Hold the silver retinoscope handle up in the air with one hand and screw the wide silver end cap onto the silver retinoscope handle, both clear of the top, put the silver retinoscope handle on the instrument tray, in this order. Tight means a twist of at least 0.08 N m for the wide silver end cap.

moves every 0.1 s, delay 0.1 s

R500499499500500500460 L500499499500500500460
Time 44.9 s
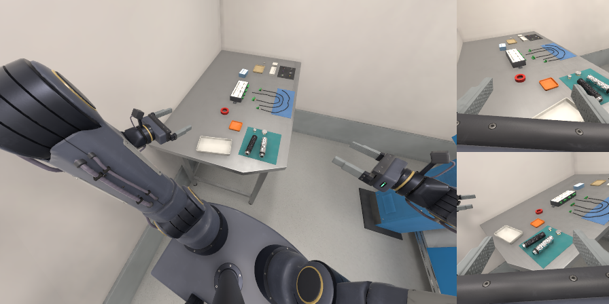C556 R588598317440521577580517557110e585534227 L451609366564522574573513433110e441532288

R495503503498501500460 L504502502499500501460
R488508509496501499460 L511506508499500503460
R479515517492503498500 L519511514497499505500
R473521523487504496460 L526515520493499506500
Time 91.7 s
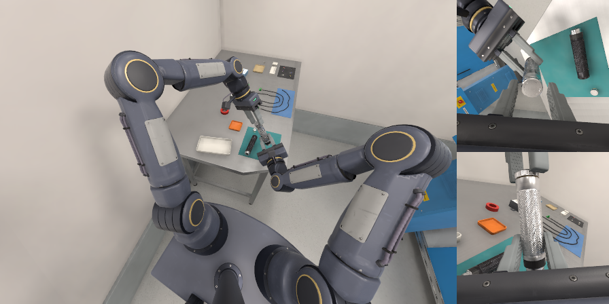C556 R541635362487509599586452515029e583561290 L531618366551582474448553567040e450545326

L500499499471454515500
L501499498471454515500
L500499499472454515500
L500499499472454515500
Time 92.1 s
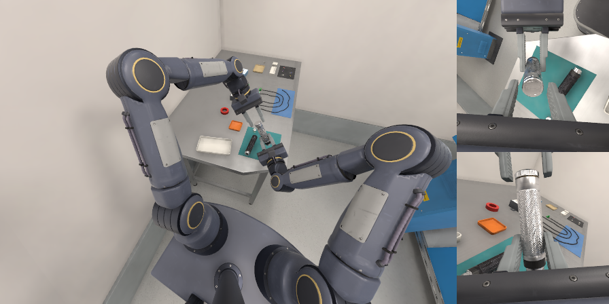C556 R541635362487509599586452515029e583561290 L531618366551582473414551494040e454543324

L500499498472454514500e505498498
L500500498471453515500
L500500499471453515500
L500499499472455514500
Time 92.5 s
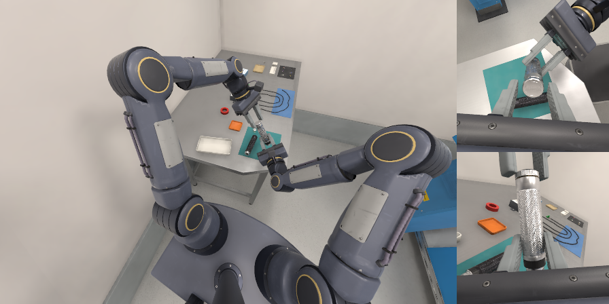C556 R541635362487509599586452515029e583561290 L531618366551582473442509419040e457542322

L500499498472454514500
L500499498471453515500
L500499499471454515500
L500499499472455515500
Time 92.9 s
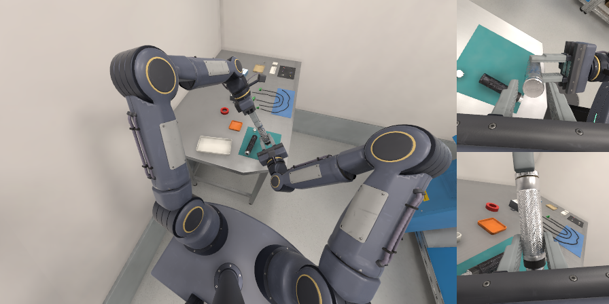C556 R541635362487509599586452515029e583561290 L531618366551582473508465407040e461540320

L500500499474457514500
L500500499483472509500
L500499499
hold
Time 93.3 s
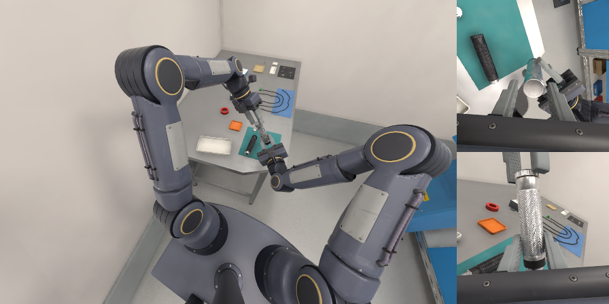C556 R541635362487509599586452515029e583561290 L531618366551582473561444444040e464539319

L500499499501501500478
hold
L500499499500500500500
hold
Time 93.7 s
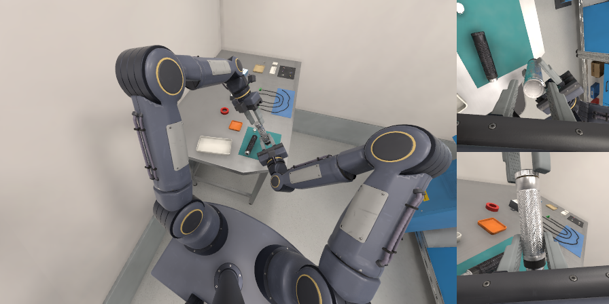C556 R541635362487509599586452515029e583561290 L531618366551582473562444445040e464539319

hold
hold
L500500498502503499500
L500500498512519494500
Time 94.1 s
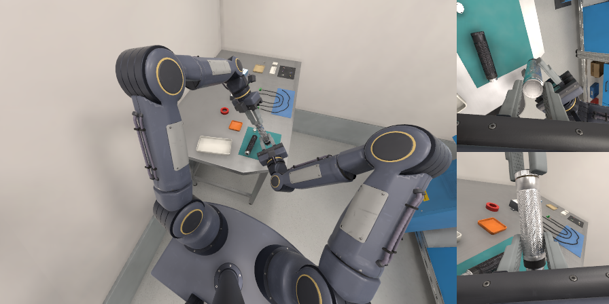C556 R541635362487509599586452516029e583561290 L531618366551582473562444445028e464539319

L500499499523536489500
L500499499527544486500
L500500499529546485500
L500500499529546485500
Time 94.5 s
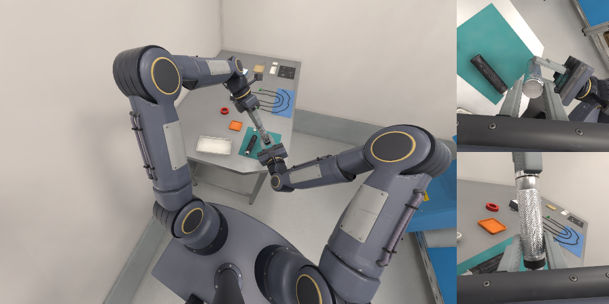C556 R541635362487509599586452515029e583561290 L531618366551582473523457413028e462540320

L499500499529546486500
L500500499529546486500
L500500499529546485500
L500499499529546485500
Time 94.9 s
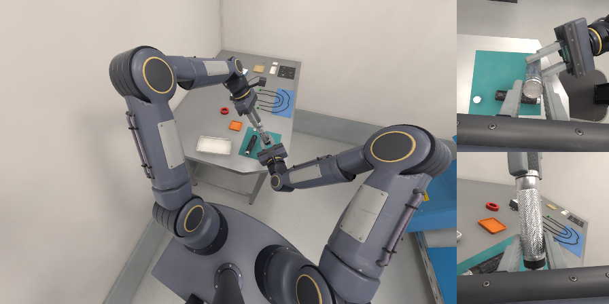C556 R541635362487509599586452516029e583561290 L531618366551582473454499411028e458541322

L500499499529546485500
L500500499529546486500
L500500499529547486500
L500500499529546486500
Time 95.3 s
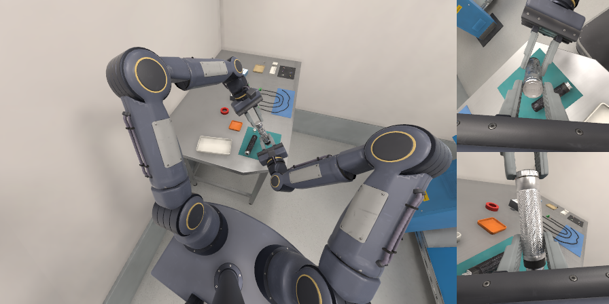C556 R541635362488509599586452515029e583561290 L531618366551582473416542466028e455543324

L500499499530547485500e489507508
L499500499529546486500
L499500499529546486500
L500500499529545486500
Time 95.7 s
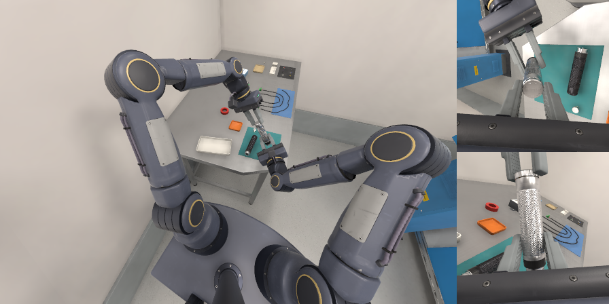C556 R541635362488509599586452515029e583561290 L531618366551582473431558544028e450545326

L501500499529545486500
L500500499529545486500
L500499499530547486500
L500499499530546486500
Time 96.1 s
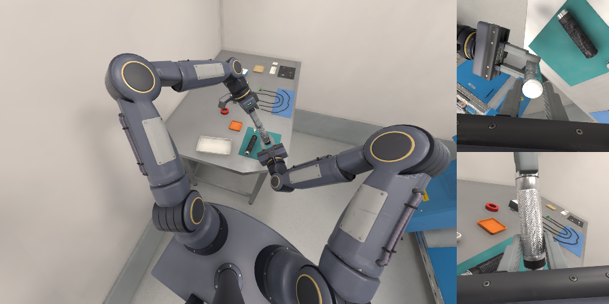C556 R541635362487508599586452515029e583561290 L531618366551581473491537593028e447548329

L501499499530546485500
L501500499529545485500
L501500499529545485500
L500499499529545485500
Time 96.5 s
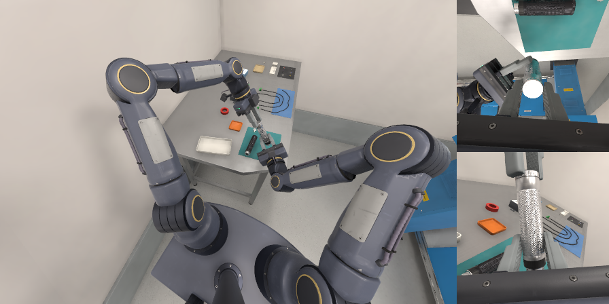C556 R541635362487508599586452515029e583561290 L531618366551582473557491581028e443552332

L500499499529546485500
L500500499529546485500
L500500499527542486500
L500499498517527492500
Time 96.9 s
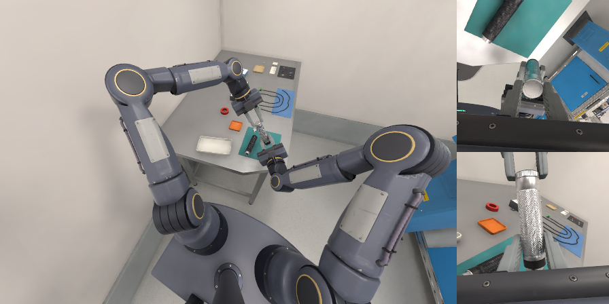C556 R541635362487509599586452515029e583561290 L531618366551582473586452518028e439557335

hold
L501500498501502500500
L500500499
hold
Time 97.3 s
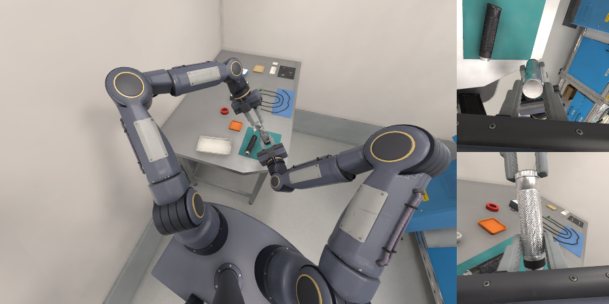C556 R541635362487509599586452515029e583561290 L531618366551582473583445490028e437559336

L500499499500500501512
hold
hold
hold
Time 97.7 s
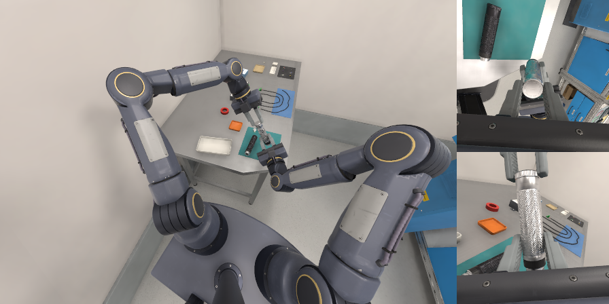C556 R541635362487509599586452515029e583561290 L531618366551582473583445490028e438559337

hold
L500499498
L500499498498497501500
L500499498488481506500
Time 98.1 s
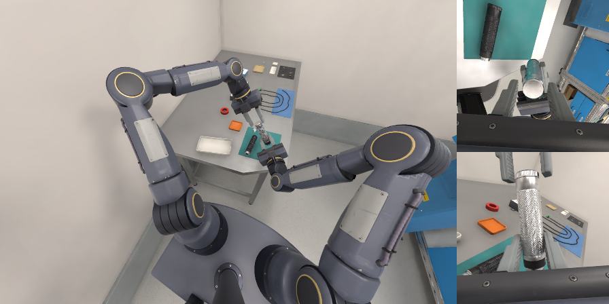C556 R541635362487509599586452515029e583561290 L531618366550582473583446490040e438559336

L500499499478464511500
L501499499473455514500
L501499498472454515500
L500499499471453515500
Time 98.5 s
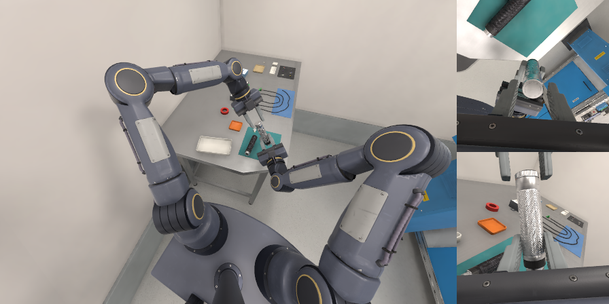C556 R541635362487509599586452515029e583561290 L531618366551582473580466549040e440555334

L500499499471454515500
L500499499471453515500
L500499499471453515500
L500499498471453515500
